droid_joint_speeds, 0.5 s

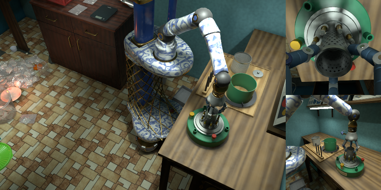R joints -3 40 -23 87 18 56 -16, 572 -111 181, 0 1 -100, 99 -16 0, 57, tips 0 -36 147, 31 18 146, -32 19 147. Torso joints 588. Base. Camera 1014 -939 1340, -51 40 -76, 62 78 0

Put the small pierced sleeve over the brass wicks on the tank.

[0.00, 0.00, 0.00, 0.00, 0.00, 0.00, 0.00, 0.54, 0.000, -0.010, 0.000, 0.009, 0.006, 0.001, -0.008, 0.004, 0.000, 0.000, 0.000, 0.000, 0.000]
